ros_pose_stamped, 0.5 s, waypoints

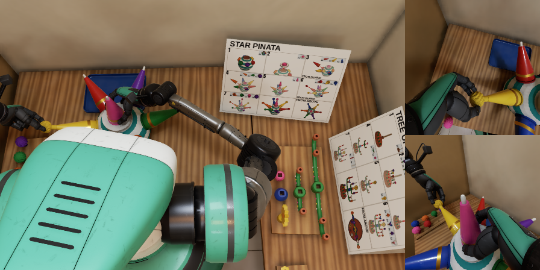R 409 119 215, -38 54 -75, 82 57 0, 48, tips 15 13 124, 24 75 125, 7 77 125, -10 43 56, -22 42 50. L 380 362 199, -27 -68 -68, -63 -41 66, 30, tips 14 -23 124, 23 -69 125, 6 -67 125, -10 -43 56, -22 -42 51. Base. Camera -131 -160 1312, 38 0 -92, -2 -100 0
right_pose: {position: {x: 0.4090, y: 0.1192, z: 0.2147}, orientation: {x: -0.432, y: -0.829, z: -0.162, w: 0.316}}
right_gripper: {position: 0.0477}
right_thumb: {thumb_x: 0.0149, thumb_y: 0.0134, thumb_z: 0.1243}
right_index: {index_x: 0.0242, index_y: 0.0751, index_z: 0.1252}
right_middle: {middle_x: 0.0069, middle_y: 0.0771, middle_z: 0.1254}
right_ring: {ring_x: -0.0098, ring_y: 0.0428, ring_z: 0.0560}
right_little: {little_x: -0.0219, little_y: 0.0418, little_z: 0.0504}
left_pose: {position: {x: 0.3798, y: 0.3618, z: 0.1993}, orientation: {x: 0.841, y: -0.366, z: 0.013, w: 0.399}}
left_gripper: {position: 0.0303}
left_thumb: {thumb_x: 0.0135, thumb_y: -0.0226, thumb_z: 0.1242}
left_index: {index_x: 0.0233, index_y: -0.0685, index_z: 0.1254}
left_middle: {middle_x: 0.0055, middle_y: -0.0672, middle_z: 0.1251}
left_ring: {ring_x: -0.0100, ring_y: -0.0431, ring_z: 0.0559}
left_little: {little_x: -0.0218, little_y: -0.0420, little_z: 0.0509}
base: {forward: 0.0000, left: 0.0000, turn_left: 0.000}

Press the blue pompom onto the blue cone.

right_pose: {position: {x: 0.4096, y: 0.1187, z: 0.2103}, orientation: {x: -0.431, y: -0.830, z: -0.163, w: 0.314}}
right_gripper: {position: 0.0326}
right_thumb: {thumb_x: 0.0115, thumb_y: 0.0403, thumb_z: 0.1188}
right_index: {index_x: 0.0225, index_y: 0.0632, index_z: 0.1227}
right_middle: {middle_x: 0.0069, middle_y: 0.0664, middle_z: 0.1230}
right_ring: {ring_x: -0.0100, ring_y: 0.0426, ring_z: 0.0559}
right_little: {little_x: -0.0215, little_y: 0.0418, little_z: 0.0503}
left_pose: {position: {x: 0.3776, y: 0.3728, z: 0.2025}, orientation: {x: 0.840, y: -0.366, z: 0.013, w: 0.400}}
left_gripper: {position: 0.0437}
left_thumb: {thumb_x: 0.0133, thumb_y: -0.0173, thumb_z: 0.1236}
left_index: {index_x: 0.0231, index_y: -0.0758, index_z: 0.1248}
left_middle: {middle_x: 0.0056, middle_y: -0.0762, middle_z: 0.1250}
left_ring: {ring_x: -0.0100, ring_y: -0.0421, ring_z: 0.0579}
left_little: {little_x: -0.0218, little_y: -0.0420, little_z: 0.0539}
